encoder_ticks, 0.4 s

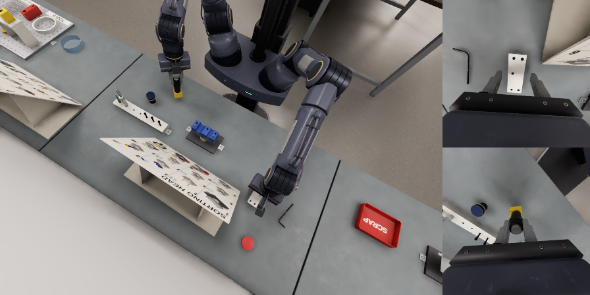R joints -26 14 -18 114 -20 53 -27, 401 -198 971, 7 0 -100, -72 69 -5, 27. L joints 5 52 -7 55 -15 70 -8, 621 318 900, 0 0 -100, -7 -100 0, 62. Torso joints 493. Base. Camera 838 204 1648, -37 -13 -92, -50 86 9
1756,2209,1838,3341,1819,2654,1741,27,2109,2641,1973,2677,1872,2846,1953,62,493,0,0,2048

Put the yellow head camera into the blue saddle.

1669,2143,1893,3435,1593,2501,1677,0,2109,2641,1973,2676,1872,2846,1953,62,493,0,0,2048
